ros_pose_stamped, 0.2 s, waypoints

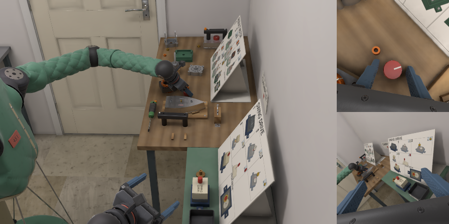R 709 -487 318, 61 76 -22, 71 -65 -27, 110. L 841 439 17, 49 30 -82, 52 -85 0, 54. Base. Camera 757 -1247 1151, -1 80 -60, 100 -3 -5
right_pose: {position: {x: 0.7092, y: -0.4868, z: 0.3175}, orientation: {x: -0.745, y: -0.237, z: -0.518, w: 0.346}}
right_gripper: {position: 0.1100}
left_pose: {position: {x: 0.8406, y: 0.4393, z: 0.0166}, orientation: {x: -0.918, y: -0.258, z: -0.289, w: 0.084}}
left_gripper: {position: 0.0541}
base: {forward: 0.0000, left: 0.0000, turn_left: 0.000}

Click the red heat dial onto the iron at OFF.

right_pose: {position: {x: 0.7094, y: -0.4866, z: 0.3175}, orientation: {x: -0.745, y: -0.238, z: -0.518, w: 0.346}}
left_pose: {position: {x: 0.8406, y: 0.4384, z: 0.0163}, orientation: {x: -0.918, y: -0.258, z: -0.289, w: 0.083}}
left_gripper: {position: 0.0141}
